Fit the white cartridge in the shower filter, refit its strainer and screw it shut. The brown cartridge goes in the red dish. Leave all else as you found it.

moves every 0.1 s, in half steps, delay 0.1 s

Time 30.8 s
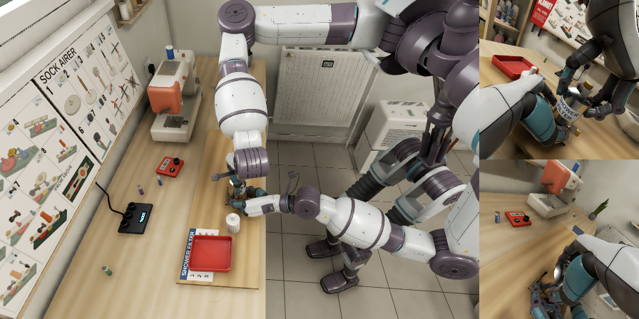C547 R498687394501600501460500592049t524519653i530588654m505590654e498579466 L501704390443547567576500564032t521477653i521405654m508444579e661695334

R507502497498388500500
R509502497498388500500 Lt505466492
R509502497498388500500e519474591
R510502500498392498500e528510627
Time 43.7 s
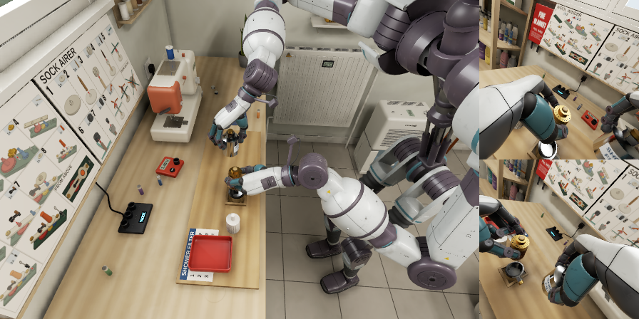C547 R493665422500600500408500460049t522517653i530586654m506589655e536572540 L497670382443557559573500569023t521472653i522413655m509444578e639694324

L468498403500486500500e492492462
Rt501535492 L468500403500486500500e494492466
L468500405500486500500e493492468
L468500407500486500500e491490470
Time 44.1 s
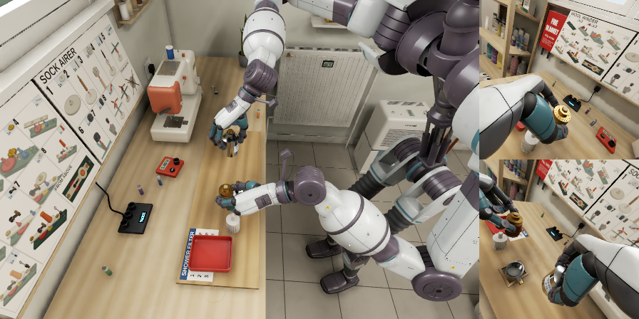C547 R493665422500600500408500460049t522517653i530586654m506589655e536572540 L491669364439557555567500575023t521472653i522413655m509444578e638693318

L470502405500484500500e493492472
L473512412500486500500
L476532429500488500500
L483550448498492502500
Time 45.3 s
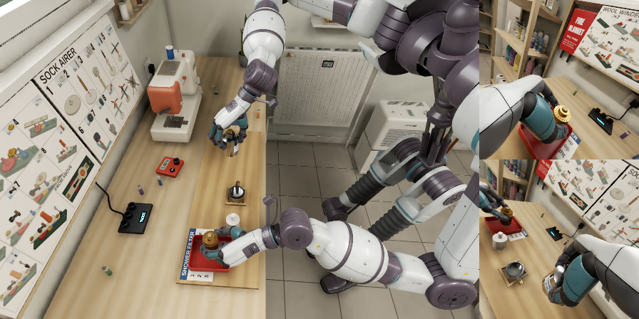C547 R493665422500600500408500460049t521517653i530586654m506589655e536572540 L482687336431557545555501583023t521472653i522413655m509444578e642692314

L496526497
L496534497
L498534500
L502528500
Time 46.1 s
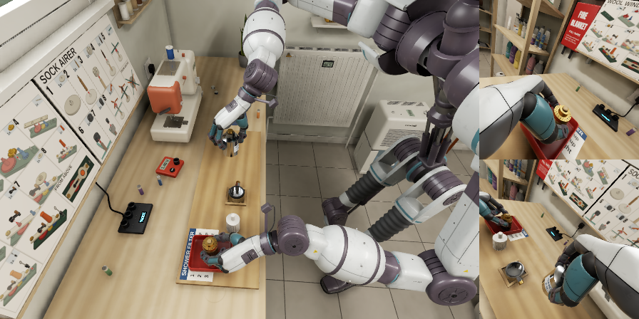C547 R493665422500600500408500460049t521517653i530586654m506589655e536572540 L481696336431557545555501583025t522473653i522412655m509444578e644692315

hold
Lt499500500i500499500
Lt499503500i499498500
Lt499507500i499493500m500501504
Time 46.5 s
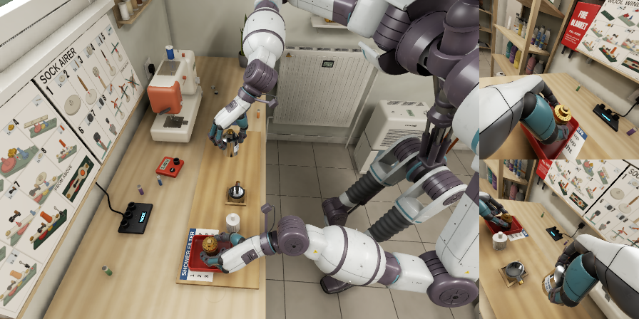C547 R493665422500600500408500460049t521517653i530586654m506589655e536572540 L481696336431557545555501583028t522475653i522410655m509444578e644692315

Li499493500m500502508
Lm500502509
Lt500501500i500499500m500500508
Lm500499506
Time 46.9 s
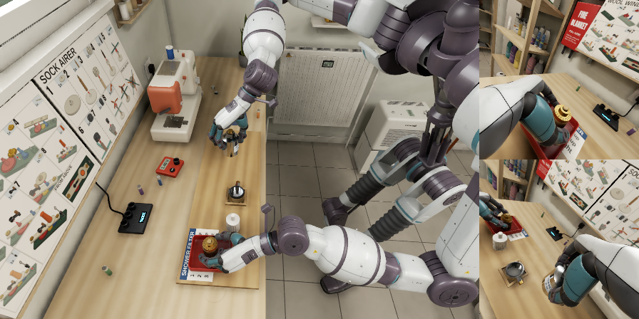C547 R493665422500600500408500460049t521517653i530586654m506589655e536572540 L481696336431557545555501583036t521481653i521403655m509446588e644692315

Lm500499504
hold
Lm500500501
Lm500500501
Ri499480495m501485495
L502498498
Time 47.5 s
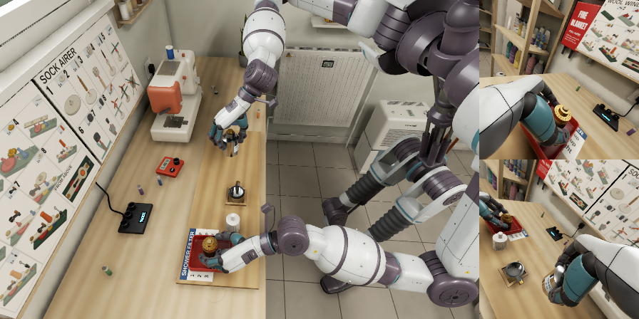C547 R493665422500600500408500460049t521517653i530586654m506589655e536572540 L481696336431557545555501583036t521481653i521403655m509446593e644692315

L514492490
L529486483t500501500i500498500
L551480487500504498500t500504500i500496500
L569478498500506498500i500496500
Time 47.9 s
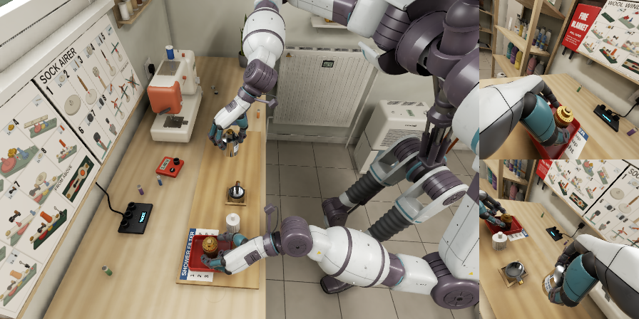C547 R493665422500600500408500460049t521518653i530586655m506589655e536572540 L485694333431557545555501583037t521481653i521402655m509446593e650691311

L575484525500508500500
L570490551500512500500e561488488
L564496562500514500500e552490491
L556498561500512500500e545490496
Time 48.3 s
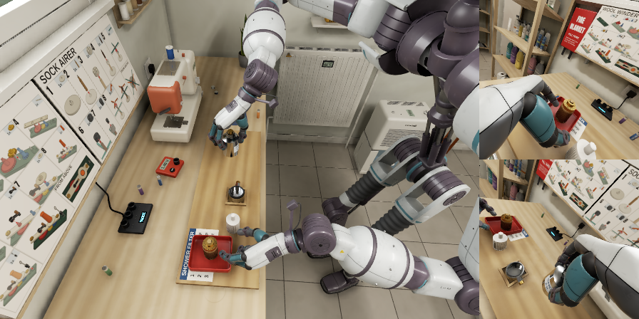C547 R493665422500600500408500460049t521517653i530586655m506589655e536572540 L501691340435558550561501579042t521485653i521399655m509446593e663688309

L543500546502510498500e533494500
L527496531502508500500e519494497
L514502515
L503500505500502500500
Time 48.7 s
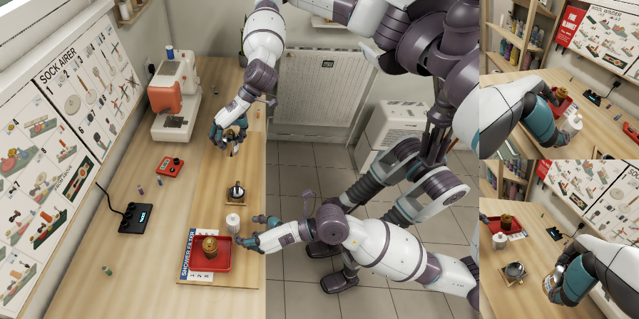C547 R493665422500600500408500460049t521517653i530586655m506589655e536572540 L509691350438557554566500575042t521485653i521399655m509446593e668687310

hold
hold
L486510512
L470518523t500497500i500502500
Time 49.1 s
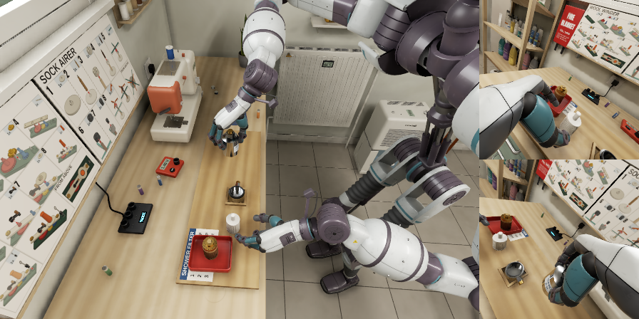C547 R493665422500600500408500460049t521518653i530586655m506589655e536572540 L509691350439558554566500575042t521485653i521399655m509446593e667688310

L462524532t500498500i500501500
L462524532t501494500i501505500m500500499
L465518528t500499500i500501500m500501500
L474512522t500498500i500502500m500501500
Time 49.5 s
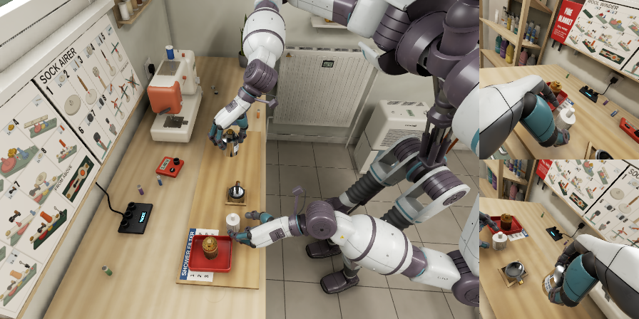C547 R493665422500600500408500460049t521518653i530586655m506589655e536572540 L501696356439558554566500575036t521481653i522402655m509446592e660692318

L486506512t500501500m500500501e484504507
hold
L500500500
Lt500499500i500502500
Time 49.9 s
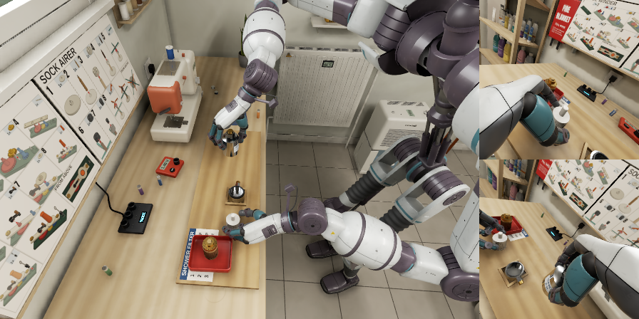C547 R493665422500600500408500460049t521518653i530586655m506589655e536572540 L498697358439558554566500575036t521481653i521403655m509446593e658692319

Lt500495500i500505500
Lt500492500i501508500
Lt500489500i501510500
Lt500490500i501506500
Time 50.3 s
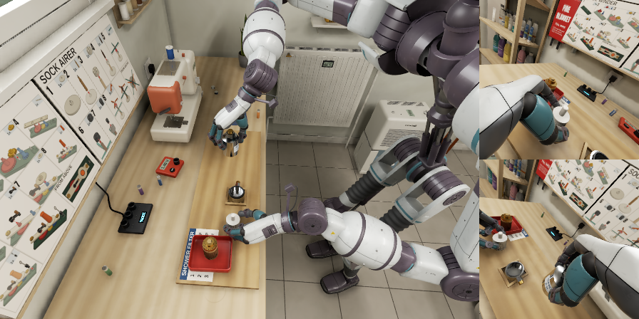C547 R493665422500600500408500460049t521518653i530586655m506589655e536572540 L498697359439558554566500575027t521475653i522409655m509446593e658692319

Lt500502500i500501500
Lt501497499i501508498m500500498
Lt501489498i502515497m500501496
Lt501483496i502517496
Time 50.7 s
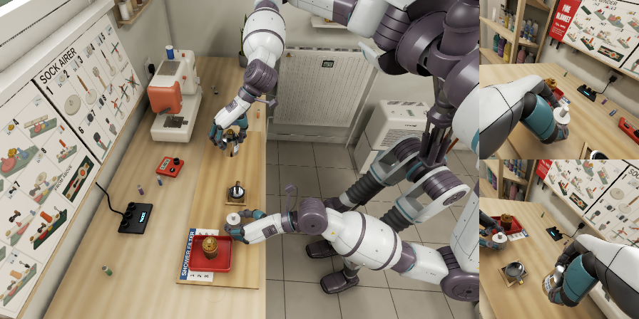C547 R493665422500600500408500460049t521518653i530586655m506589655e536572540 L499697359439558554566500575024t522474653i523413654m509446591e658692319

Lm500500496
Lt501482496i502517496m500500496
Lm500500496
Lm500500496
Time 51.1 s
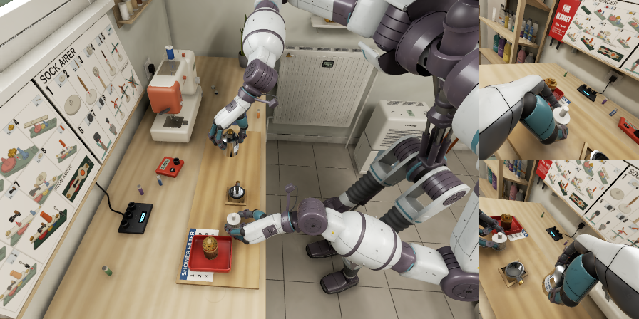C547 R493665422500600500408500460049t521518653i530586655m506589655e536572540 L499697359439558554566500575023t521473653i522413654m509446587e658692319

L500498500
L502486500m500500496
L502472500
L500454500m500499497
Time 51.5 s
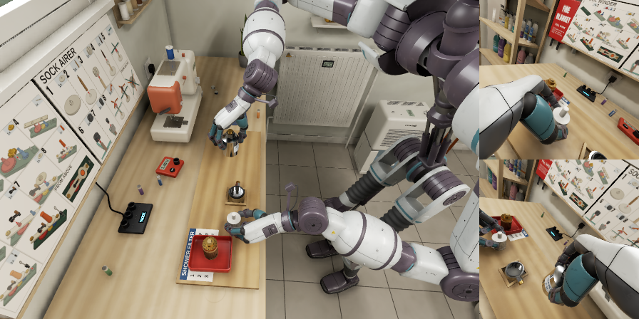C547 R493665422500600500408500460049t521518653i530586655m506589655e536572540 L499695359439557554566500575023t521473653i522413654m509446582e658692319

L501442508e477500490
L502446535500504500500e473502501
L503460565500508500500m500499498
L502478590500512500500
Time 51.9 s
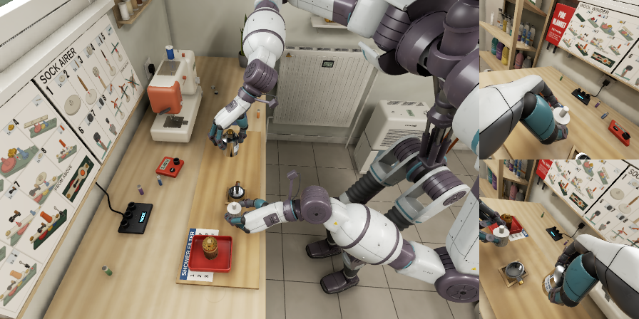C547 R493665421500600500408500460049t521518653i530586655m506589655e536572540 L499684366440557556568500573024t521473653i522413654m509445579e652693320

Rt503534492 L503492598500514500500e477510539
L503500596500512500500e479510537
L504504584500510500500e484508536
L504512560500508500500
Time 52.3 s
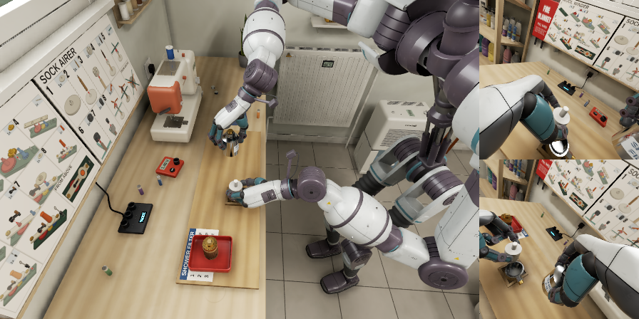C547 R493665422500600500408500460049t522518653i530586655m506589655e536572540 L500684386445558560574500567024t521473653i522413654m509444578e648695329

L502516535500506500500
L502514514
L501504504
hold
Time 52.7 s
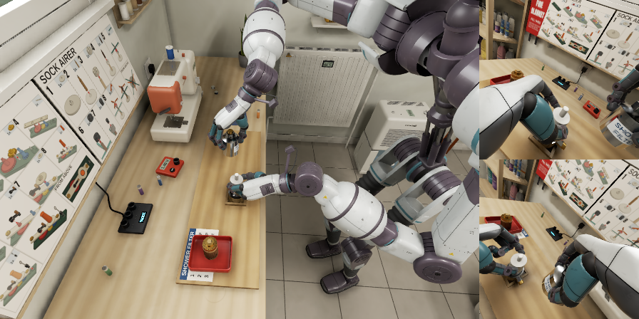C547 R493665422500600500408500460049t522518653i530586655m506589655e536572540 L500686391447558562576500565024t521473653i522413654m509444578e648696331

hold
L500508500
L500516500t503482497
Rt501534493m501485494 L500520500
L500516500
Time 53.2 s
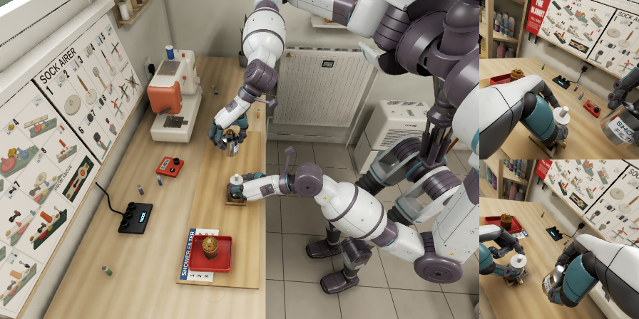C547 R493665422500600500408500460049t522518653i530586655m506589655e536572540 L500688391447558562576500565024t521473653i522413654m509444578e649696331

hold
hold
hold
L500512500
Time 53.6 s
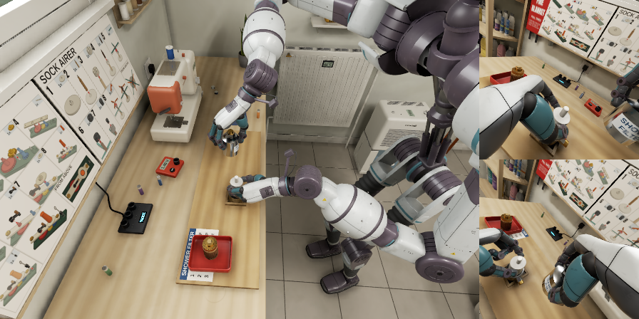C547 R493665422500600500408500460049t522517653i530586655m506589654e536572540 L500690391447558562576500565024t522473653i522413654m509444578e650696332

L500524500
L500528500
L500522500t502487498i502513498e507498495
L500514502t500495499i500504499
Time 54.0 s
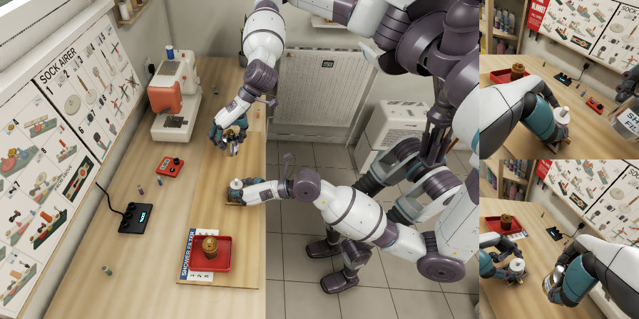C547 R493665422500600500408500460049t522517653i530586655m506589654e536572540 L500695391447558562576500565024t522473653i522413655m509444578e651696332

Lt500501500i500500499
Li500500499
Lt500501500i500500501
L500500500t500501500i500500501
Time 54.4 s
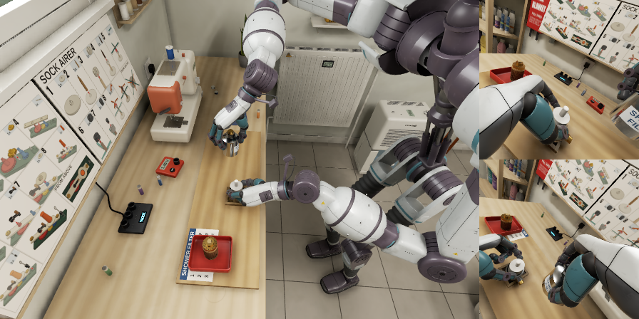C547 R493665422500600500408500460049t522517653i530586655m506589654e536572540 L500695391447558562576500565027t521475653i522410654m509444578e651695331

Lt500503500i500498500
Lt500506500i499494499m500501504
Li499492499m500501507
Li500495500m500499509
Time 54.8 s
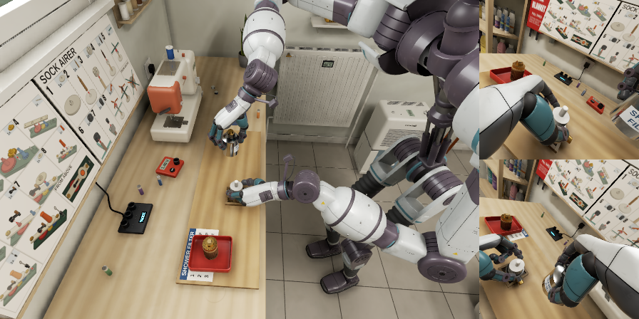C547 R493665422500600500408500460049t522517653i530586655m506589654e536572540 L500695391447558562576500565034t521480653i521405654m509445582e651695331

Lm500500508
Lm500500507
Li500501500
hold
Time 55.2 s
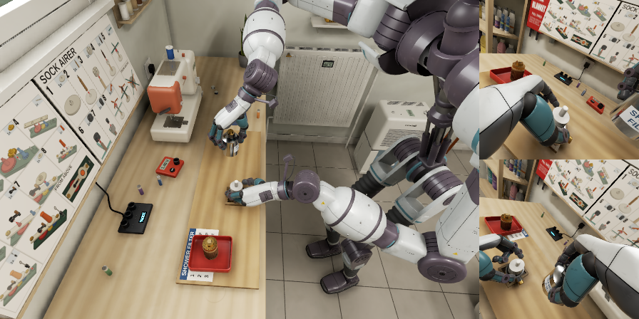C547 R493665422500600500408500460049t522517653i530586655m506589654e536572540 L500695391447558562576500565036t521481653i522403654m509445592e651695331

Lm500500501
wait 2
L513492484
L524482466t500498500i500501500
L529476440502498500500t500495500i500504500
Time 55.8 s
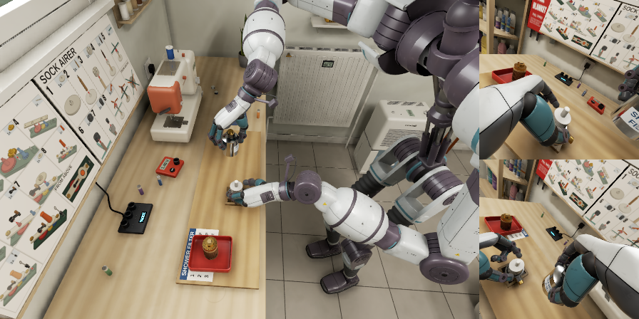C547 R493665422500600500408500460049t522517653i530586655m506589654e536572540 L502694388447558562576500565036t521481653i522404654m509445593e654695328

Rt500535493m501485495 L522474421502494500500i500504500e528486444
L504480405500490500500t500496500i500504500e516486444
L485488398500486500500t500499500i500502500e504488454
L474492396500484500500t500493499i501507499m500500498e497490461
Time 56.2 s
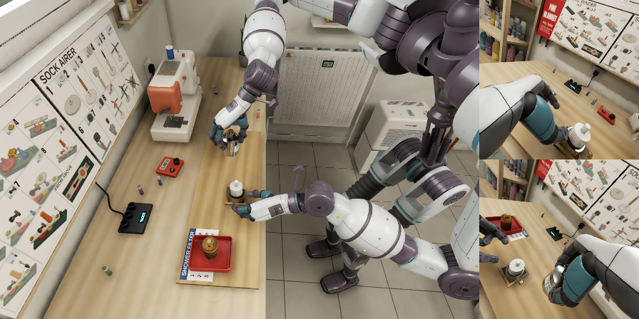C547 R493665422500600500408500460050t521517653i531585655m506589654e536572540 L504689368442557558571500571029t521476653i522408654m509445593e658692317

L472492396500484500500t500499500i500502500m500500501
L474490396500484500500t500497500i500503500m500501500
L474490396500484502500t500502501i500498501m500500501e491490468
L475492398500484502500t500501500
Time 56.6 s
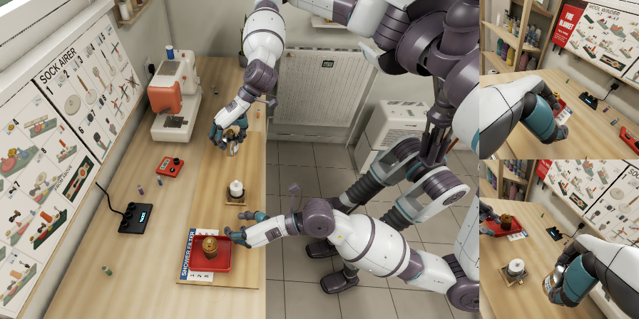C547 R493665422500600500408500460050t521517653i531585655m506589654e536572540 L498687345436557552563500578024t522473653i522411654m509446592e656690310

L476494406500486500500
L482496430500490500500
L488496453498492500500
L494498477
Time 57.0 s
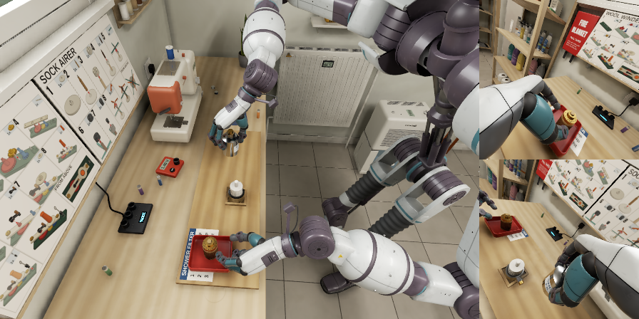C547 R493665421500600500408500460050t521517653i531585655m506589654e536572540 L494686330432557547557499582026t521474653i522410655m509446593e655688305

hold
hold
hold
L483502507
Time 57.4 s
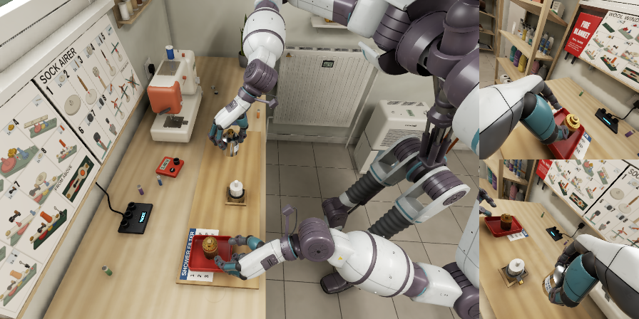C547 R493665422500600500408500460050t521517653i531585655m506589654e536572540 L493686328432557546556500583026t521474653i522410655m509446593e654688305

Rt503535493 L465508516t500498500i500503500e465508514
L455512523t500499500i500501500e458510521
L457512523t500496500i500505499m500500499e459512525
L464510520t500499500i500502500m500500501e466510522
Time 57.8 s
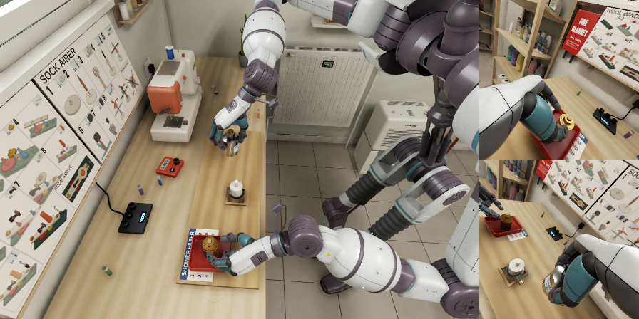C547 R493665422500600500408500460050t521517653i531585655m506588654e536572540 L486688332432557546556500583024t522473653i522411655m509446593e648690308

L473508518t500501500i500501500m500500501e473506518
L486506510t500496499i501505499m500500499e486504512
L495502503t500489498i501511498m500501496e497502506
Lt501486497i502513497
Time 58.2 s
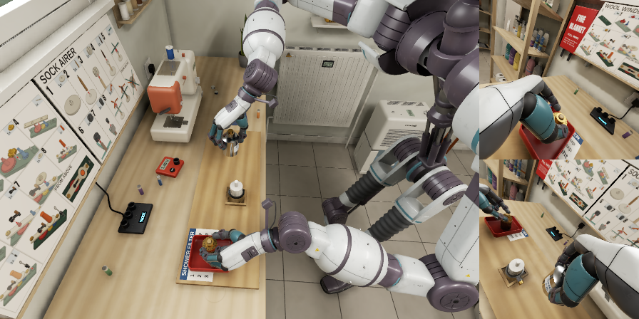C547 R493665422500600500408500460050t521517653i531585655m506588654e536572540 L481689335432557546556500583015t522468652i523418654m509446591e642691312

Lt500494499i500504499m500500496
Li500502500m500500496
Lt499500500i500501500m500500496
Li500502500m500500496
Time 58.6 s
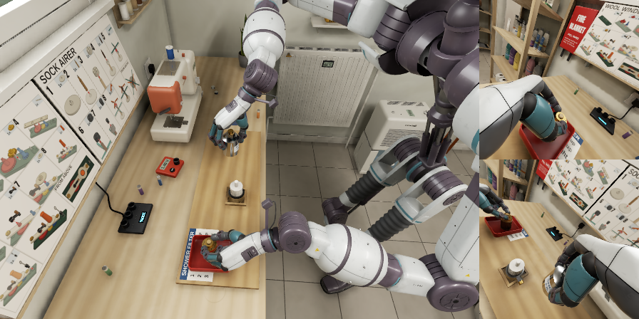C547 R493665422500600500408500460050t521517653i531585655m506588654e536572540 L481689335432557546556500583010t523464652i523421654m509446586e642691312

Lt499499501m500500496
Lm500500496
Lt499497500i500503500m500499497
L500498500t499495499i501505499
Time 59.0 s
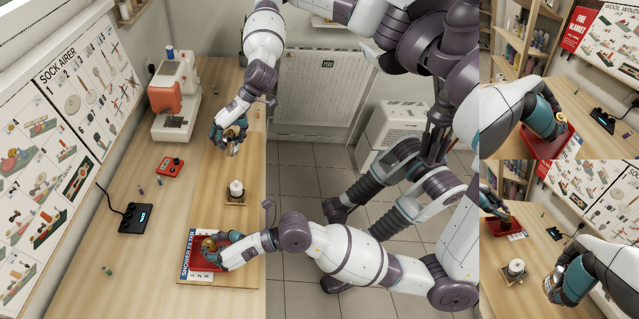C547 R493665422500600500408500460050t521517653i531585655m506588654e536572540 L481689335432557546556500583010t523464653i523421654m509446581e642691312

L500488500t499494498i501507498m500498498
L500472500t499494498
L501450504t500494499i501506499e484496489
L504438513t500497500i500504500e480496488
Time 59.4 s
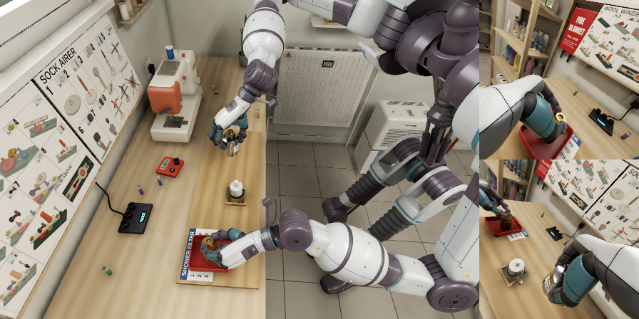C547 R493665422500600500408500460050t521517653i531585655m506588654e536572540 L481683335432557546556500583010t522463652i523421654m509444579e640691311

L515452543500506500500e489500502
L527474578500512500500t500496500i501506499e503506517
L534490597500514500500t500494499i501507498e512510526
L533496599500514500500t501495499i501505498e513510531
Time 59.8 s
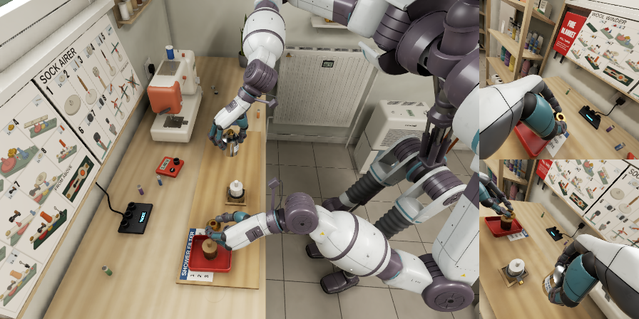C547 R493665422500600500408500460050t521517653i531585655m506588654e536572540 L486676349435557550561500579010t521463653i523422655m509444579e640692314

L533500601500514500500e513510533
L535500602502514500500e513510533
L533500599502516500500e511510532
L533498599500516500500m500501501e509508532
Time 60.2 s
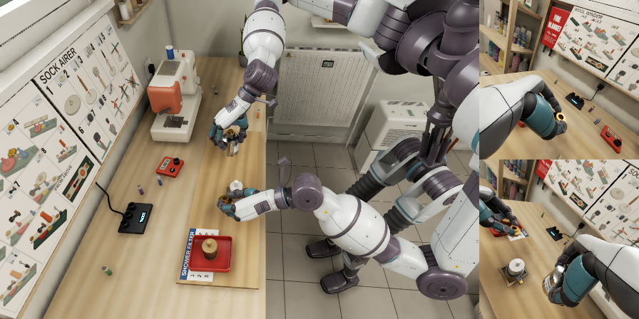C547 R493665422500600500408500460050t521517653i531585655m506588654e536572540 L494676371440557556569500573010t522463653i524421654m509444579e643694322

L532502595500514500500t500495499i501506499e509506532
L529506586502512500500e509506530
Rt504535493i498481495 L521512563500510500500
L512516537500506500500
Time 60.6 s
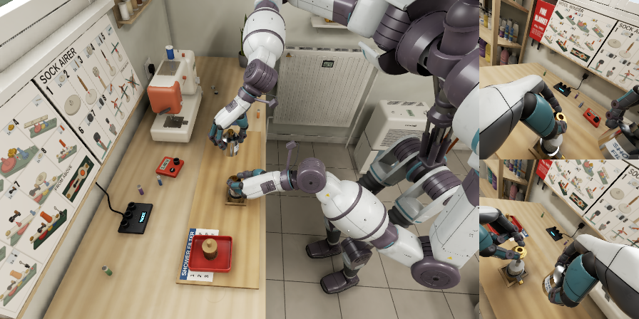C547 R493665422500600500408500460050t522517653i530585655m506588654e536572540 L500678389445557561574500567010t522463653i524422655m509445580e644695328

L505512515502504500500
hold
hold
hold
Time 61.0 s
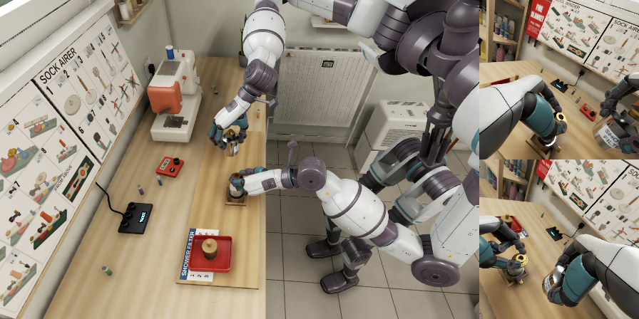C547 R493665422500600500408500460050t523517653i529586655m506588654e536572540 L501680391446557562576500565010t522463653i524422655m509445580e645695329

L498508498
Rt501535492 L499516496
L499518496
L500514498
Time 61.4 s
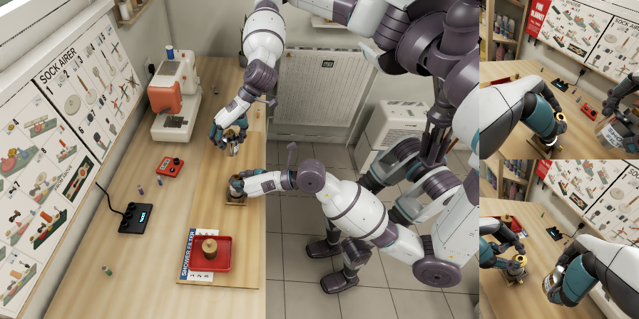C547 R493665422500600500408500460050t523517653i529586655m506588654e536572540 L500682391446557562576500565010t522463653i524422655m509445580e647695328

L500508498
hold
L500500500
hold
L500502500
Rt500535492 L500510500
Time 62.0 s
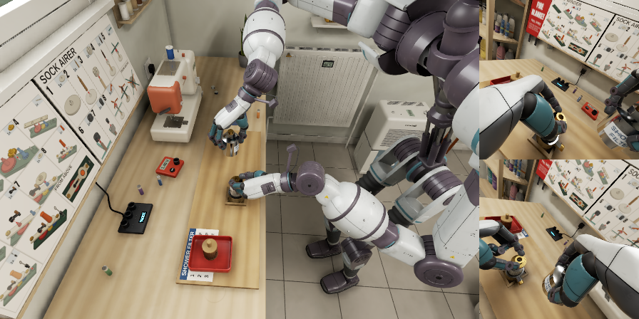C547 R493665422500600500408500460049t523517653i529586655m506588654e536572540 L500683391446556562576500565009t522463653i524422655m509445580e647695328

L500520500
L500522500
L500518500t501496499i500505499
L500510500t500499500i500502500
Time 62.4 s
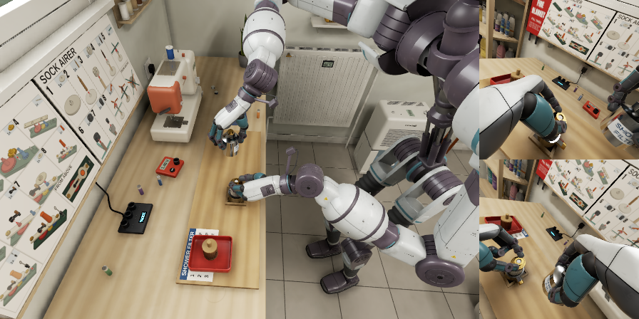C547 R493665422500600500408500460050t522517653i529586655m506588654e536572540 L500687391446557562576500565009t522463653i524422655m509445580e649695329

Lt500501500i500499500
hold
Lt500501500i500499500
Lt500501500i500499500
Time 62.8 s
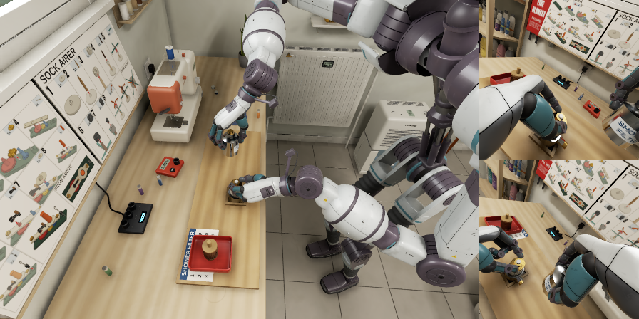C547 R493665422500600500408500460050t522517653i529586655m506588654e536572540 L500688391446556562576500565011t522464653i523421655m509445580e649695329

Lt500503500i500497500
Lt500507500i499493500m500501504
Lt500507500i499492500m500500507
Lt500505500i499494500m500501509
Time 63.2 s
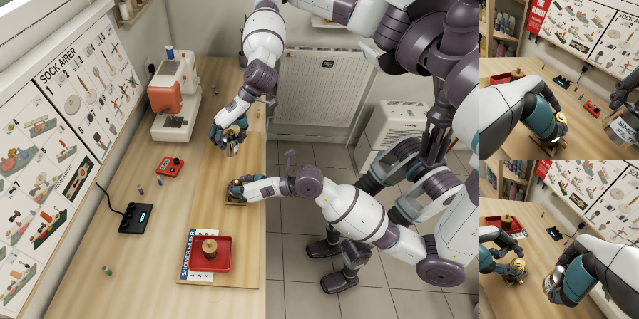C547 R493665422500600500408500460050t522517653i529586655m506588654e536572540 L500688391446556562576500565020t522471653i523414655m509446584e649695329

Rt500535493 Lm499500507
Lm499500505
Lt500501500
Lm500500502
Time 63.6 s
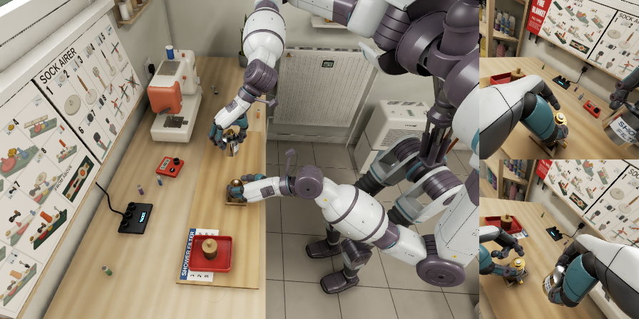C547 R493665422500600500408500460050t521517653i529586655m506589654e536572540 L500688391446556562576500565024t521473653i522411655m508446591e649695329

hold
hold
L510494490t500503500i499497500e507496483
L521490475t500507500i499494500e517492471
L531500463504502503500t500510500i499491500e540488456
